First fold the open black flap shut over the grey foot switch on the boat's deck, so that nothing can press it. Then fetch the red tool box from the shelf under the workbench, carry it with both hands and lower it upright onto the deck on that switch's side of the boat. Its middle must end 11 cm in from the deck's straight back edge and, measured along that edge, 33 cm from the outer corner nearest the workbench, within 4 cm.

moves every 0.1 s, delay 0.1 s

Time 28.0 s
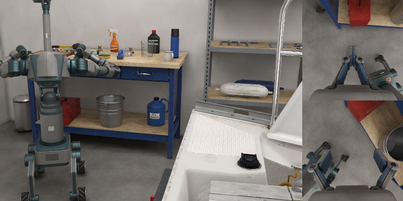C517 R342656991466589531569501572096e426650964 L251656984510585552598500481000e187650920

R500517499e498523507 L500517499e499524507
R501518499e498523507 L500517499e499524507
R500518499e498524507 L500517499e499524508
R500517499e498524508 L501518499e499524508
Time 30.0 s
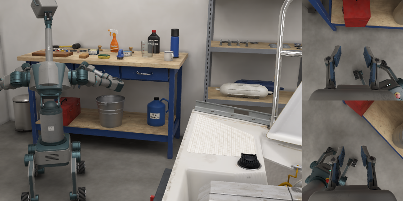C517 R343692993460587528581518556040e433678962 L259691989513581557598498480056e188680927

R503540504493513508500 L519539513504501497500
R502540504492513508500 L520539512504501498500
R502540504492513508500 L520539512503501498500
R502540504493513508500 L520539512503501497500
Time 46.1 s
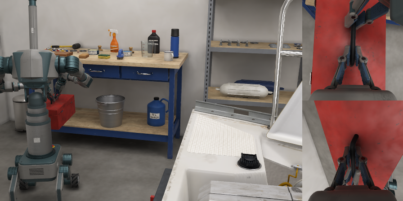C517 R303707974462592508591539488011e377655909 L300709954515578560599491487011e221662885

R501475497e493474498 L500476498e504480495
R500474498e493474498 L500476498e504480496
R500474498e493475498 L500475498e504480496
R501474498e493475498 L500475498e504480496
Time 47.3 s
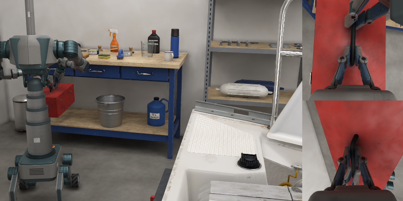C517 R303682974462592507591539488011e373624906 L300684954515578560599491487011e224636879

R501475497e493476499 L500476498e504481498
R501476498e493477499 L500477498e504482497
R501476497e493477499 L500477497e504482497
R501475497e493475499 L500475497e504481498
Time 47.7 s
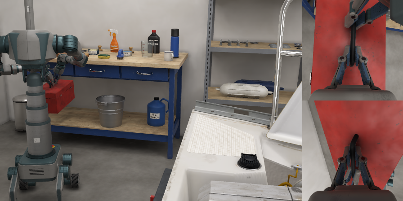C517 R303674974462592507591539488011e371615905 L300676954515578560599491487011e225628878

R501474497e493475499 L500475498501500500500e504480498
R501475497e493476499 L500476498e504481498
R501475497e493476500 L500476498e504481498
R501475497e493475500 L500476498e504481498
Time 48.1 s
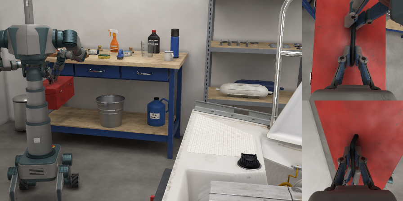C517 R303666974462592507591539488011e370605904 L301668954515579560599491487011e225620876

R501473497e494474500 L500474498e504481498
R501474497e493475500 L500474497e504481498
R501474497e493475500 L500475497e504481498
R501476497e493475500 L500476497e504482498
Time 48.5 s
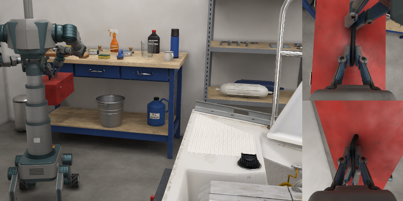C517 R303657974462592506591539488011e369595903 L300659954515579560599491487011e226612875

R501478497e492476500 L500478497e504483497
R501481497499500500500e492479500 L501481497e505485497
R502484497e493484500 L501485497501500500500e504490498
R501488497e492490500 L500488497e504496498
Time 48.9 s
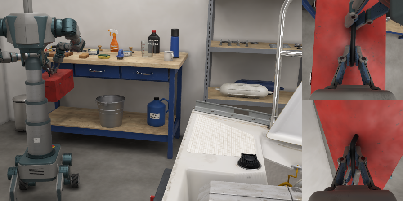C517 R303650974462592506591539488011e368586903 L300652954515579560599491487011e228605873

R501491497e493494500 L500491498e503499498
Re494496501
R501493497
hold
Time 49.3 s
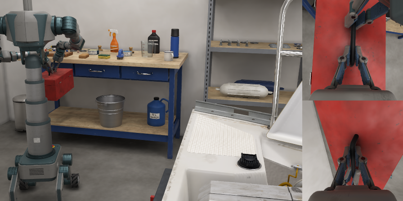C517 R303649973462592506591539487011e367584903 L301651954515579559599491487011e228604872

hold
R501486495500504500500 L498486496501503500500
R502478494500508500500 L496478495501507500500
R502468492501512500500 L494469494502511500500
R503463491501514501500 L492464493502513501500
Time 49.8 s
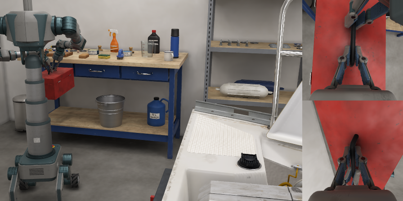C517 R303645973463592508591538482011e370584903 L300647953518579558598491482011e225603873

R503458490500516501500 L491459493501515501500
R503457490500517501500 L490457494501516500500
R502456490500517501500 L490456494501516500500
R502456489500516501500 L490456494501516500500
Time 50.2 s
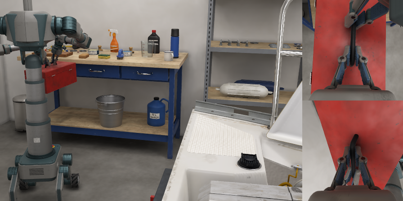C517 R304631970465592517584539461011e381581904 L296633951532579552591491459011e215594874

R503455489500517500500 L490456495502516500500
R503455489500517500500 L490457495502516500500
R502456489500517501500 L490457495501515500500
R502456489500517501500 L490457496501515500500
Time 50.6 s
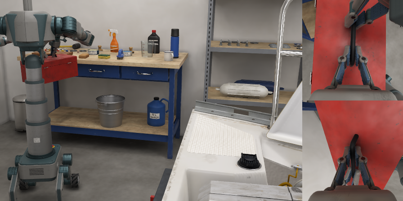C517 R304614965471592526570539440011e385576905 L292616950544579542576492436011e207583876

R503455489500517500500 L491457497501516500500
R503455488500517500500 L491457497501516500500
R502455488500517500500 L491457497501515500500
R502456488501517501500 L491457497501515500500
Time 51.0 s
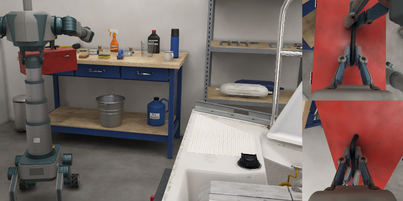C517 R304598961479592532552538424011e384570907 L289600949554579529556491418011e204574878

R502457488501516501500 L492458497501514500500
R502460489500515500500 L493462498501513500500
R502467491500512500500 L494468498501510500500
R502475493500509500500 L495476498500507501500
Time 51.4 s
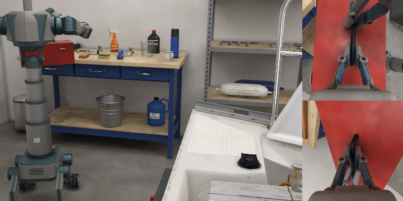C517 R304582956487592536532539413011e380562909 L286584949560579515535492407011e206566881

R503484495 L497485498500503501500
hold
hold
hold
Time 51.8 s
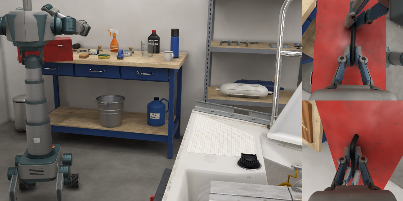C517 R303577955489592537525539411011e378560910 L285579949560579510527492404011e207563883

hold
B498498496
B495494488
R506494497501501500500 B492489478
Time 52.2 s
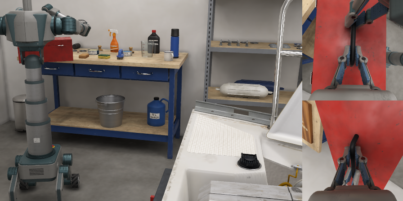C517 R304577955490592537524538411011e378560909 L286579949561579510526492404011e208563883

B489484470
B485479462
B482476454
B479473446
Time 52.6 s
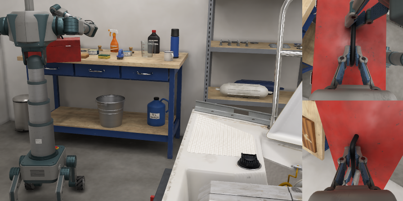C517 R326577950494592538515539409011e394560899 L307579946561579504516492402011e221563889

B476470439
B473468434
R502494496 B471466429
B469464424
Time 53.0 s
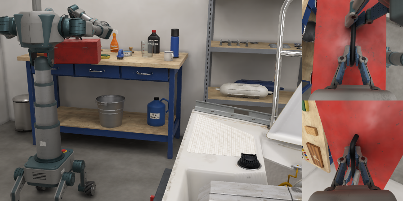C517 R366577935501592539498539408011e422560874 L348579935560579492498492400011e249563894

B468462421
B467460419
B467460418
B467460418
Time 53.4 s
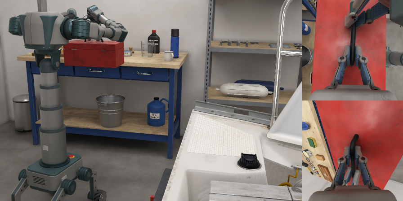C517 R411577906510592538476539411011e449560835 L393579910557579478474492404011e287563894

R500494496500500499500 B467460418
B467461420
B468462423
B470464426
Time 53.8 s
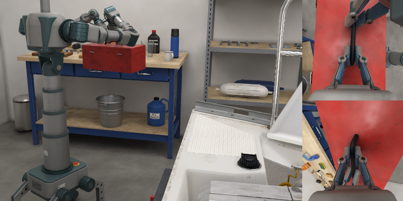C517 R449577866519592534455539420011e468559788 L432579875550579465452492413011e325563885

B473466430
B475469436
B477472443
R497495500 B479475449
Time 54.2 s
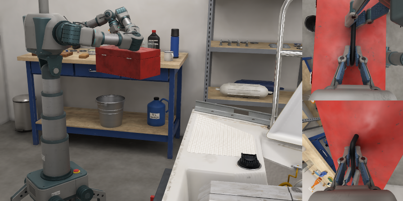C517 R472577826526592529440539430011e475559745 L457579838542579456435492424011e355563870

B483478456
B487482465
B490486473
B493491482
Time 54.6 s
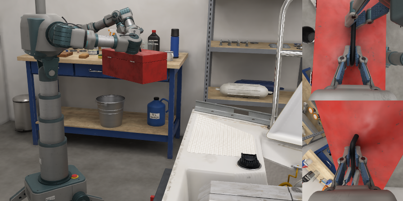C517 R481577800529592526432539438011e474559717 L468578814536579451426492433011e372563857

B497495491
B500497495
B505494490
B509487480
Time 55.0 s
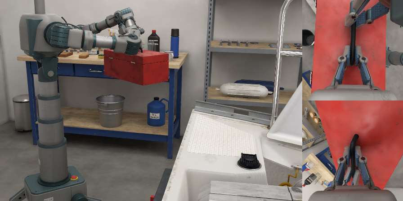C517 R483577795530592525430539440011e473559709 L470579809534579450424492435011e377563853

B514478469
B517471460
B521465451
B524459442
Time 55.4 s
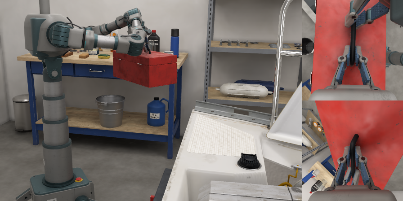C517 R499577778533592521424539448011e480560694 L488579794529579446418492443011e398563846

B527455435
B528452430
B530449425
B531447422
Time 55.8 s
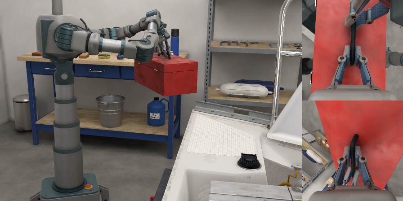C517 R527577735536592515415539464011e491560659 L519579752518579442408492461011e439563824

B531446420
B531445419
B532444420
B531446423
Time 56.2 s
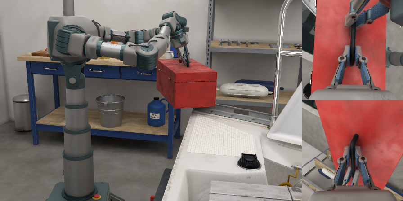C517 R547577680539592506409539485011e494560616 L544579699503579439402492484011e482563789

B529449427
B527453432
B525457437
B522463445
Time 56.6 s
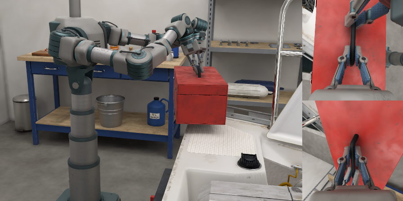C517 R554577627539592498408539505011e488560576 L554579646490579440400492506011e514563747

B519469454
B516475463
B512482472
B507489483
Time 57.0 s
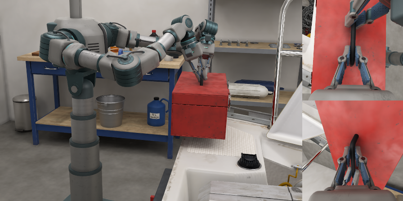C517 R552577594538592493410539517011e480559551 L555579613482580442402492518011e530563716

B503495493
hold
hold
L501496505499499500500
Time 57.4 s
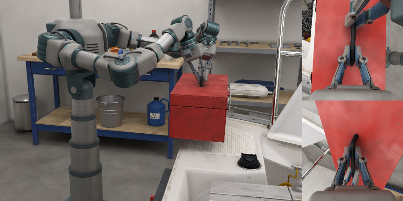C517 R551577591538592491410539519011e478559546 L554579609481579442402492520011e533563710

hold
L499496500
hold
hold
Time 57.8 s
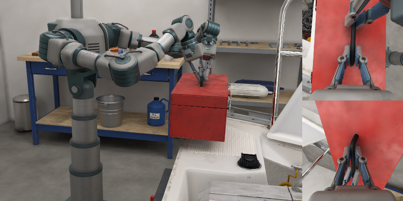C517 R552577591538592491410539519011e477559546 L555579610481579442402492521011e533563709

hold
hold
R505497497 L506499498500500499500
R513500493 L515502494
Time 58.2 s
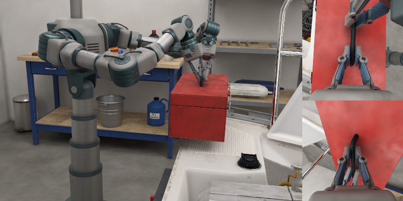C517 R552577591538592491410539519011e477559546 L555579609481579442402492521011e533563709

R521506490500500499500 L522507491
R522510490500500498500 L524511490501499499500
R514512493 L516513494
R504511497 L505513498
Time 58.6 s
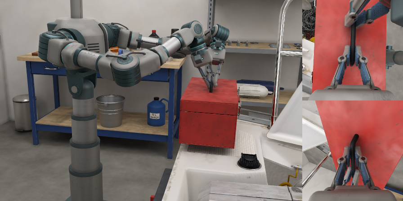C517 R562582587538592491410539520011e479560548 L565584605481580443403492522011e533563703

R497511500 L498512501
R495508501 L497510501
R495503500 L497504501
hold
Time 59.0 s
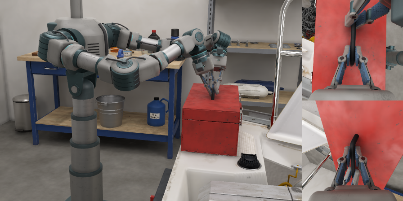C517 R562589586539592491411540520011e478563548 L566591605482580443403493521011e533566702

R497495501
hold
R497496501
R497497501 L498500501
R497499501 L498501501
hold
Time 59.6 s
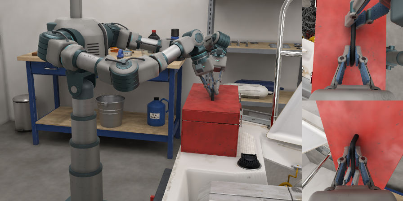C517 R562589586539592492411540520011e478564548 L565591605482580443403493521011e533566702

hold
R498503501501499500524 L498503501500499500524
hold
hold
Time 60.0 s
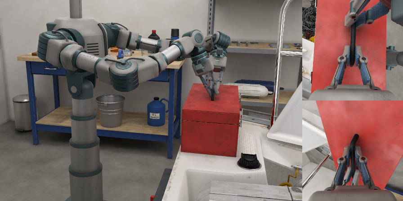C517 R562590587540592493411540520016e478564548 L565592605482580443402493521016e533566702

L499499500
R498500499
hold
hold
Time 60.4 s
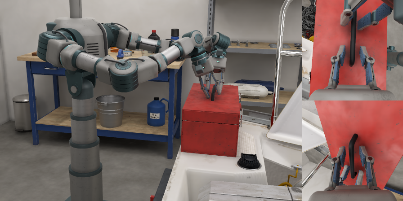C517 R562590587539592493411540520035e478565548 L565592605482580443402493520035e532567702

hold
hold
hold
L497498498
hold
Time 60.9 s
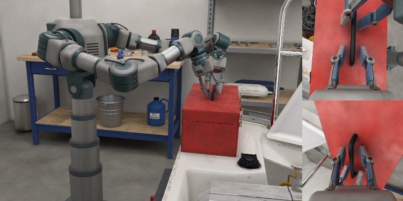C517 R562590587539592493410540520035e478565548 L565592605482580443402493520035e532567702

hold
hold
R495489500 L500489505
R490477500 L502478512
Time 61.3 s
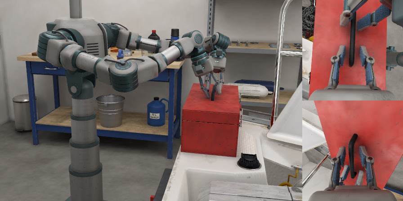C517 R562590587539592493410540520035e478565548 L565592605482580443402492520035e532567702

R482466498 L501468522
R474463495 L497465530
R466467488 L492469536
R462475483e483488474 L489475539
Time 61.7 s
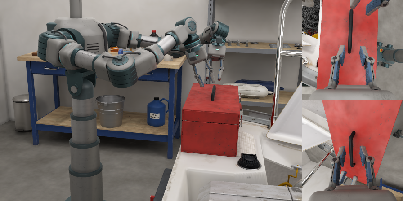C517 R554576585540591493411541519035e476560544 L566579616482580443402493520035e533562708

R466481482e482484474 L489481535
R474486486e484483479 L490485526
R485492492 L494491513
hold
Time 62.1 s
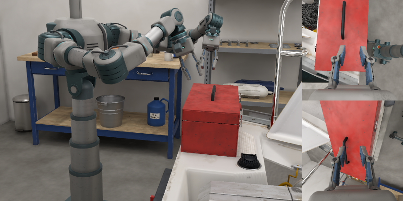C517 R541569579540591492411541519035e469554533 L562572629483580442402493520035e531560721

L499500500
R499499499
hold
hold
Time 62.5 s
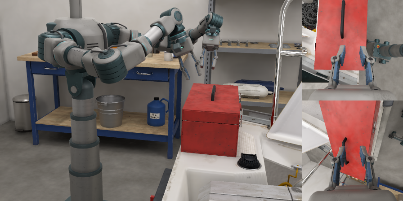C517 R541569579539592493410540519035e468554533 L562572630482580443402493520035e531560722

hold
hold
hold
hold
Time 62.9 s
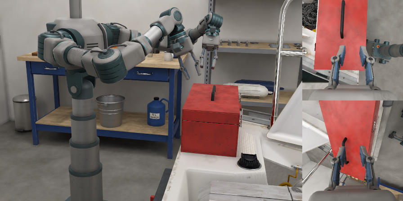C517 R541569579539592493410540519035e468554532 L562572630482580443402493520035e531560722

hold
hold
hold
hold
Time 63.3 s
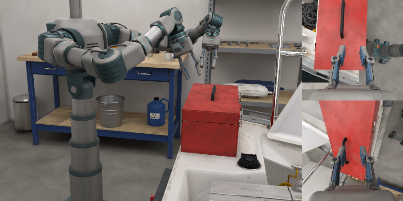C517 R541569579539592493410540519035e468554532 L562572630482580443402493520035e531560722

done
